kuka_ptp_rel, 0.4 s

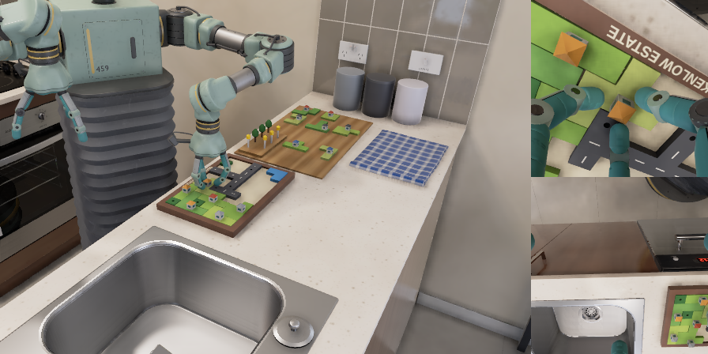R joints 100 47 -78 116 -123 132 113, 424 -224 233, 0 0 -100, 0 100 0, 142, tips 0 -82 147, 71 41 147, -71 41 147. L joints 88 31 -100 105 -122 94 -132, 474 118 35, -1 -2 -100, -100 -2 1, 31, tips 0 24 146, 20 -12 146, -21 -12 146. Torso joints 416. Base. Camera 1512 -333 694, -74 45 -49, 50 87 5

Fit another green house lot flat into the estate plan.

R: PTP_REL {A1 0.00, A2 -0.03, A3 -0.03, A4 -0.08, A5 -0.01, A6 -0.01, A7 -0.05}
L: PTP_REL {A1 0.50, A2 0.04, A3 0.13, A4 0.10, A5 0.37, A6 0.36, A7 -0.19}
L: GRIP(34.1)
L: SET_middle({middle_x 0.5, middle_y 0.5, middle_z 1.2})
